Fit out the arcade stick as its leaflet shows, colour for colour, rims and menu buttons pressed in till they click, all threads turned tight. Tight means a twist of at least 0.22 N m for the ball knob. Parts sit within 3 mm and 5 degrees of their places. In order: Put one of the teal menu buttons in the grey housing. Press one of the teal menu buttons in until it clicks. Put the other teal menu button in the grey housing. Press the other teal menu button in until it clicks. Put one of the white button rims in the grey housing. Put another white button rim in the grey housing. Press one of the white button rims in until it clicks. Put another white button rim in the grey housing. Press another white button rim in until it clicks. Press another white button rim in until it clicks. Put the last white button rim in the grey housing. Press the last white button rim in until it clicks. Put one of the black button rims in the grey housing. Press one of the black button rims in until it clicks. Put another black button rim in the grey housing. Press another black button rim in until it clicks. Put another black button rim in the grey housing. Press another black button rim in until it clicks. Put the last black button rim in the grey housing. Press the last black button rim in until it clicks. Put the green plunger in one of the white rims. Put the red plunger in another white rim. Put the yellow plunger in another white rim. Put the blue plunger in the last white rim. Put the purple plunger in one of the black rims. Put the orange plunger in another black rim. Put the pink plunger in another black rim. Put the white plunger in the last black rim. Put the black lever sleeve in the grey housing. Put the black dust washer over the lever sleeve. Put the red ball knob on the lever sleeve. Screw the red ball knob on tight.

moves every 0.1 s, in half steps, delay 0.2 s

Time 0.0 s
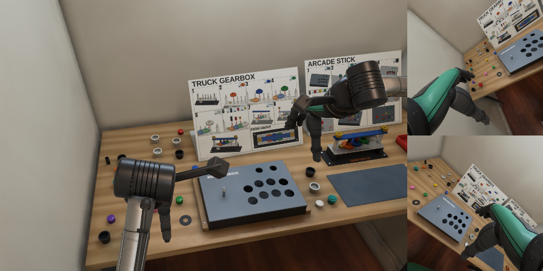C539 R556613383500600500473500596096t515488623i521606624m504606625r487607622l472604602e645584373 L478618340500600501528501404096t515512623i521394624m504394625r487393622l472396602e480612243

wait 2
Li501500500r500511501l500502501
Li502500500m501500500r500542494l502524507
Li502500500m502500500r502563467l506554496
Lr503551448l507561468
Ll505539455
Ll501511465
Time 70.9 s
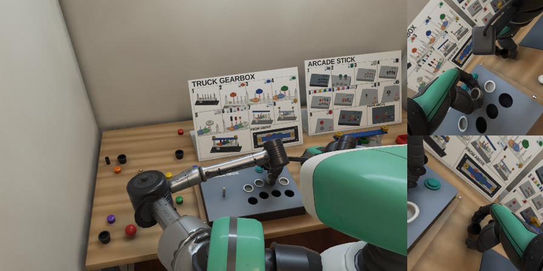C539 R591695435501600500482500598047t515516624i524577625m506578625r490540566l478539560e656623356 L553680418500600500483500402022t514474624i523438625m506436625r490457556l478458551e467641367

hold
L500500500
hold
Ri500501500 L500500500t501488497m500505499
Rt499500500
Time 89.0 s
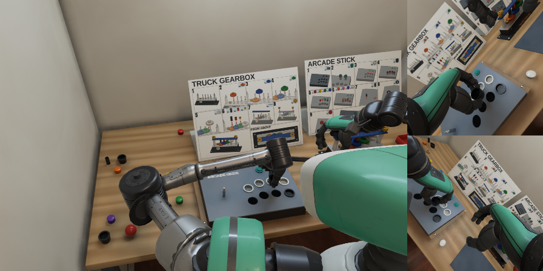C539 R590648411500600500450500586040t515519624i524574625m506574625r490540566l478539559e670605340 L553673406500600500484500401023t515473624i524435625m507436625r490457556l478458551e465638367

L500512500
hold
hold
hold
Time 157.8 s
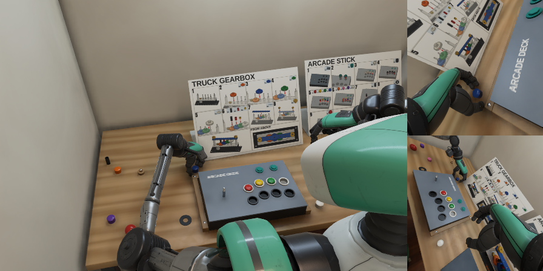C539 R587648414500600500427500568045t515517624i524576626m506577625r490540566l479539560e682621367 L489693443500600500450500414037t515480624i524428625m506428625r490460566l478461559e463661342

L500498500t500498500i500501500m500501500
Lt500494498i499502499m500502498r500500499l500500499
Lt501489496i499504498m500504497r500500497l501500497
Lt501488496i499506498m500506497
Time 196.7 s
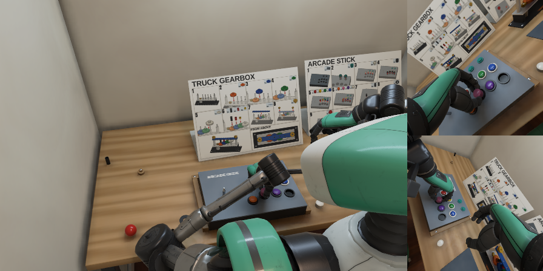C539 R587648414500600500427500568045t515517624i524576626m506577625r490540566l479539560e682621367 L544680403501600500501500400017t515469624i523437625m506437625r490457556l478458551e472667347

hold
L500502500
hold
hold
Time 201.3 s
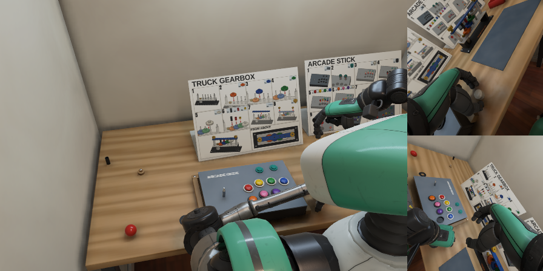C539 R587638413500600500427500568045t515517624i524576626m506577625r490540566l479539560e680617369 L588694404500600500465500406040t515480624i524426625m506425625r490460566l478461559e498667361

L504490486t500489500i500512500m500511500
L503490490t500489500i500513500m500512500
Lt500490500i500506500m500511500
Lt500497500i500506500m500505500
Lt500499499i499503499m500501499
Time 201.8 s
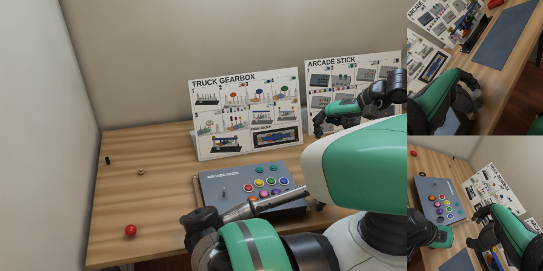C539 R587638413500600500427500568045t515517624i524576626m506577625r490540566l479539560e680617369 L588693402500600500465500406019t515471624i524437626m506436626r490460566l478461559e498667361

Lt500493497i499505498m500503497r500500498l501500499
Lt501487496i499505498m500504497r500500497l501499497
L500496498t501489497
L500492498t501492498i499504499m500503499r500500497l501500497
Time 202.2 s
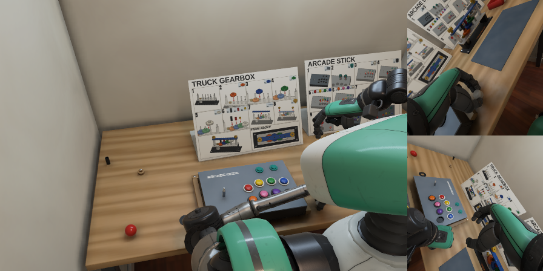C539 R587638413500600500427500568045t515517624i524576626m506577625r490540566l479539560e680617369 L588693402500600500465500406017t515471624i524439625m506438625r490460564l479461558e498667361

L500476500r500500497l500500498
L496458501l500500498
L484436502r500500497l500500498e496474518
L467424506e484470518
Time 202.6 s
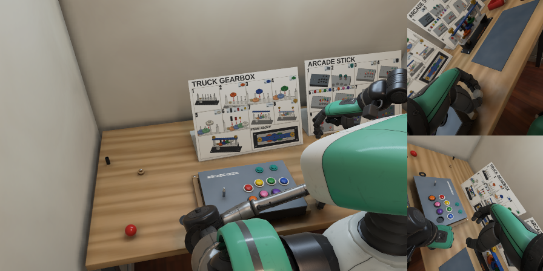C539 R587638413500600500427500568045t515517624i524576626m506577625r490540566l479539560e680617369 L588690402500600500465500406017t515470624i524438626m506437625r490460561l479460555e499666362

L442430509500498500500r500499497l500499498e463474507
L424446510t501491498l500499498
L414466511t501490497i499506498m500505498r500499498
L418484510t501489497r500499499l500499499
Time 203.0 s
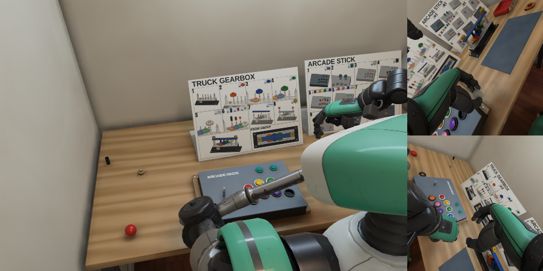C539 R588638414500600500427500568045t515517624i524576626m506577625r490540566l479539560e680617369 L579676403500600500466500406017t515470624i524438626m506437625r490459558l478460553e492661364

L438506508r500499499l500499499
L465522506m499505498
L486526502r499499499
L496520499
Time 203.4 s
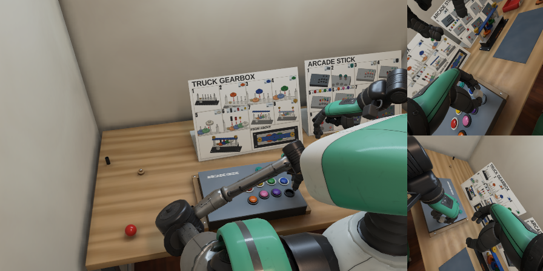C539 R587638413500600500427500568045t515517624i524576626m506577625r490540566l479539560e680617369 L564675405500600500466500406017t515470624i524439625m506438625r490458556l478458551e481661358

hold
L500504498t501493498i500504499m500503499
hold
hold
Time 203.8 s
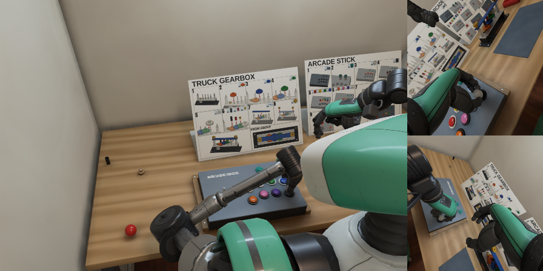C539 R587638413500600500427500568045t515517624i524576626m506577625r490540566l479539560e680617369 L564677405500600500466500406017t515470624i524439625m506438625r490458556l478458551e480662357

hold
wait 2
L502504500
L504508499
L504510499
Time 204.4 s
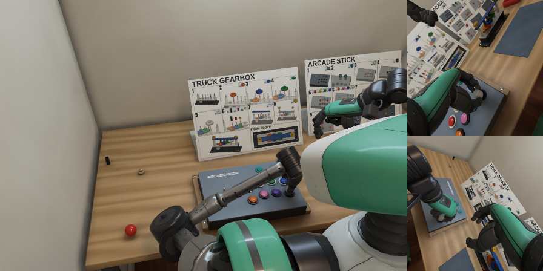C539 R587638413500600500427500568045t515517624i524576626m506577625r490540566l479539560e680617369 L564678405500600500466500406017t515470624i524439625m506438625r490458556l478458551e480662357

L502508502
L499506504
L498504502
L498506500
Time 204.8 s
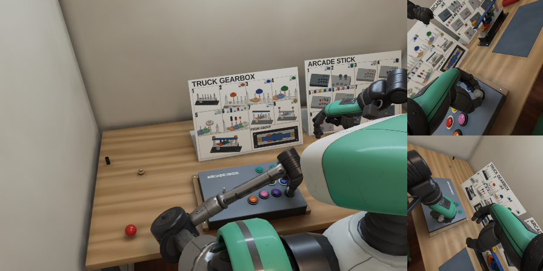C539 R587638413500600500427500568045t515517624i524576626m506577625r490540566l479539560e680617369 L564680405500600500466500406017t515470624i524439625m506438625r490458556l478458551e480663356

L500506500
L500504500
hold
hold
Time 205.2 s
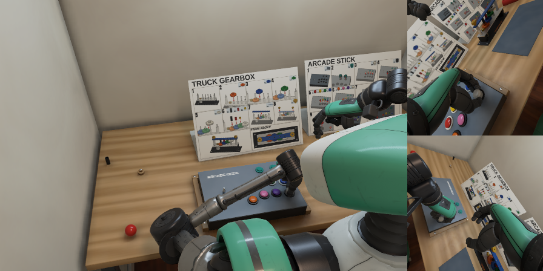C539 R587638413500600500427500568045t515517624i524576626m506577625r490540566l479539560e680617369 L564681405500600500466500406017t515471624i524439625m506438625r490458556l478458551e480664356

Lt501496499i499502499m500501499
L500502498t500501500i500501500m500501500
Li500499500m500499500
Lt500501500i500498500m500498500
L500502500t500502500i500497500m500497500
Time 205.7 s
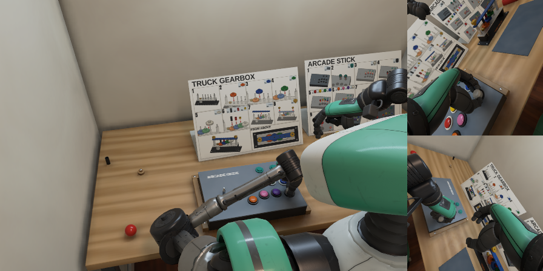C539 R587638413500600500427500568045t515517624i524576626m506577625r490540566l479539560e680617369 L564681405500600500466500406019t515472624i524438626m506437625r490458556l478458551e480664356

L500498500t500503500i500497500m500496501
L496476501m500496501
L487454504t500501500m500496501
L460444515502496502500t500499500i500497500r500500503l501502502
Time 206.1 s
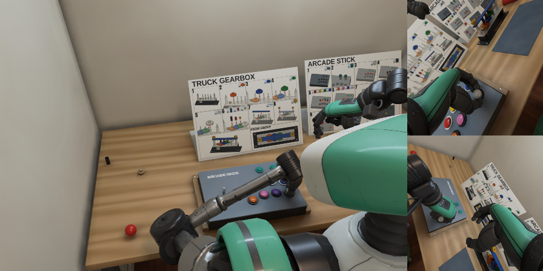C539 R587638413500600500427500568045t515517624i524576626m506577625r490540566l479539560e680617369 L564679405500600500466500406025t515475624i524435626m506434625r490458556l478458551e480663356

L428448523503490504500r500501504l501503503
L405466530503488504500t500500501r501503504l501502505e441472476
L393484535503490504500r500501505
L389498536503490504500r500500504l500500503
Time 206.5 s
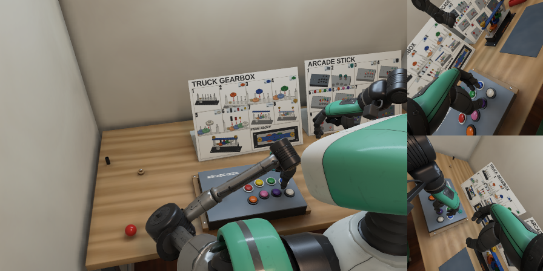C539 R588638413500600500427500568045t515517624i524576626m506577625r490540566l479539560e680617369 L551670409498600502471501404027t515474624i524432626m506432625r490459560l479461554e473658355

L389506534503490504500r500500504
L391510534503490504500r500500502l500500502
L391512534503490504500r500500502
L391512534504490502500l501500502
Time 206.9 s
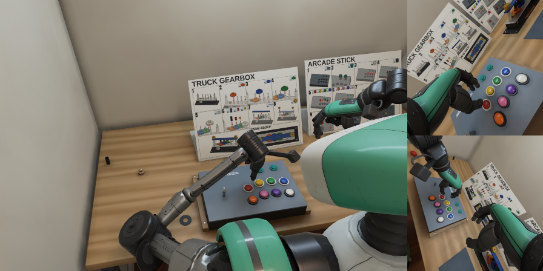C539 R587638413500600500427500568045t515517624i524576626m506577625r490540566l479539560e680617369 L531670416495600504477503403028t515475625i524432626m506432625r490460564l478461557e460655344

L389512536503488504500
L390512536503488504500
L391512534503490504500
L391512534503490504500
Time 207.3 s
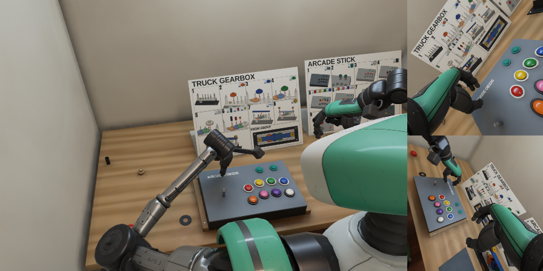C539 R587638413500600500427500568045t515517624i524576626m506577625r490540566l479539560e680617369 L505673424492600506485505401028t515475625i524432626m506432625r490459566l479461559e453652335

L391512534503488504500
L391512534505488505500e484482480
L391512534505490505500
L391512534505490505500
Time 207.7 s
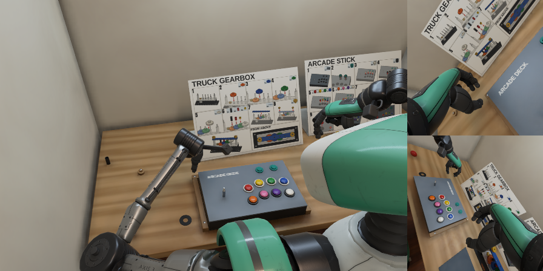C539 R587638413500600500427500568045t515517624i524576626m506577625r490540566l479539560e680617369 L484675430489599507492506400028t515475625i524432626m506432625r490459566l479461559e449648329

L390512536503488504500
L391512534503488504500
L391510534505488505500
L391512534505488507500
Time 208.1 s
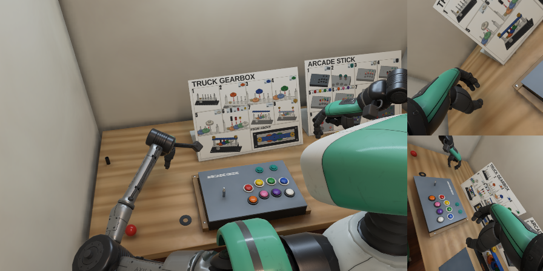C539 R587637413500600500427500568045t515517624i524576626m506577625r490540566l479539560e680617369 L459678439486599509501509400028t515475625i524432626m506432625r490459566l479461559e448647329

L390512536505490507500
L392512537505490505500
L392512537503488504500
L392510537503488506500
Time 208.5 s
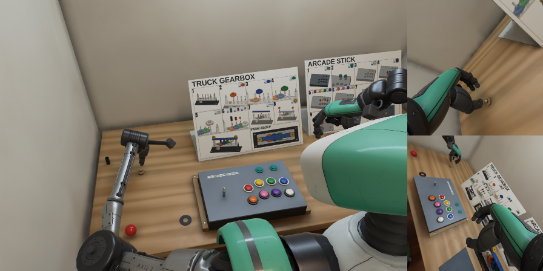C539 R587637413500600500427500568045t515517624i524576626m506577625r490540566l479539560e680617369 L435680446482598510508512401028t515475625i524432626m506432625r490459566l479461559e450647334

L395510535505490507500
L410510529505492505500
L432508524503494504500
L462510515501496504500
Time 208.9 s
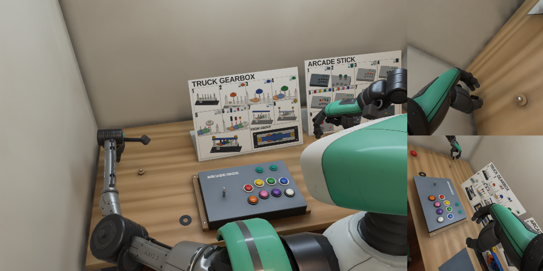C539 R587638414500600500427500568045t515517624i524576626m506577625r490540566l479539560e680617369 L414683453479597511515514402028t515475625i524432626m506432625r490459566l479461559e456644345

L485512508
L498508502502498502500
hold
hold
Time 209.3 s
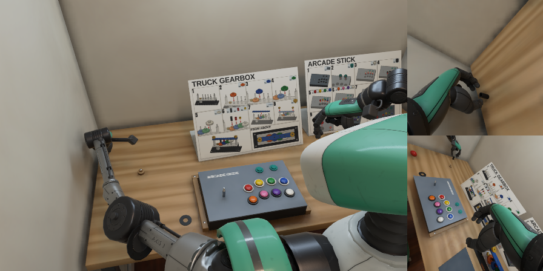C539 R587638414500600500427500568045t515517624i524576626m506577625r490540566l479539560e680617369 L408685455477597511517515403028t515475625i524432626m506432625r490459566l479461559e459643350

L500500500
hold
hold
hold
L500508500t500496500i500503500m500503500
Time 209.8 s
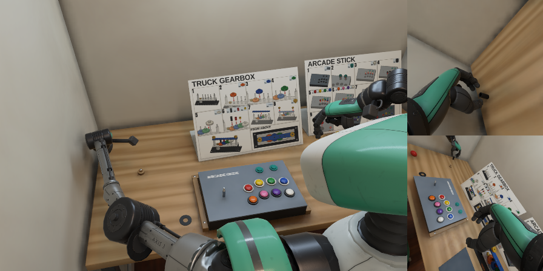C539 R587638414500600500427500568045t515517624i524576626m506577625r490540566l479539560e680617369 L408685455477597511517516403028t515475625i524432626m506432625r490459566l479461559e459643350

L500518498t500495499i499502500m500501500
L500524498t501491498i499504499m500503499r500500498l500500499
L500522500t500498500i500501500m500501500r500501500l500500501
L500516500t500496499i500503499m500503499l500500499
L500510500t499503501i500500501m501501501r500500501l500500501
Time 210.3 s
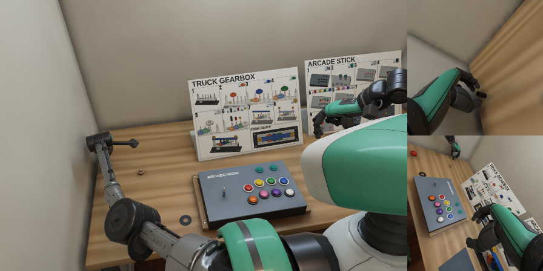C539 R587638413500600500427500568045t515517624i524576626m506577625r490540566l479539560e680617369 L408689454477597511517515403018t515468624i523435625m506434625r490459565l479461559e459644350

hold
hold
hold
hold
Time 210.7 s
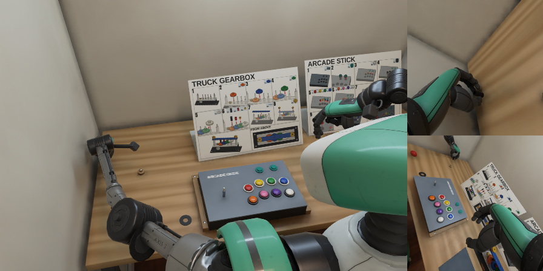C539 R587638413500600500427500568045t515517624i524576626m506577625r490540566l479539560e680617369 L408691455477597511517516403020t515470625i523435626m507436626r490460566l479461560e460644350

L500500498t500495500i500507500m500506500
hold
Lt500494500i500508499m500506499
L500500500t500495500i500508499m500506499
Lt500497500m500506500
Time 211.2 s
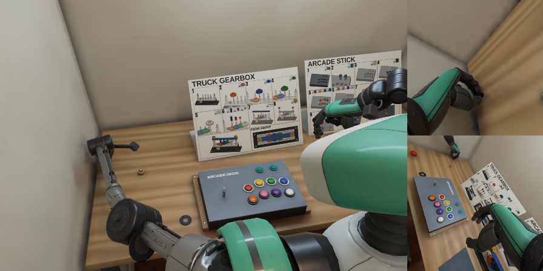C539 R587638413500600500427500568045t515517624i524576626m506577625r490540566l479539560e680617369 L408691454477597511517516403008t515466625i524443626m507442625r490460566l479461560e460645350

Lt501497498i500501499m499501499
Lt501491497i499502499m499502498r500500498l500500498
Lt501489496i499502498r500500497l501500497
L500500500t501491497i499504498m500503498
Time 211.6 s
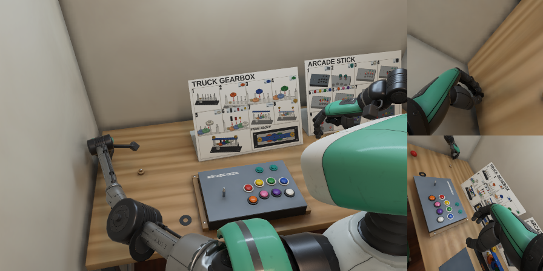C539 R587638413500600500427500568045t515517624i524576626m506577625r490540566l479539560e680617369 L408691454477597511517516403006t515465624i524444626m506443625r490460566l478461559e460645350

L502496500t501492498i499505498m500504498r500500497l501499497
L504478499500502500500r500500497
L511460495500504500500l501500498
L526454489500516500500r500500497l500500498
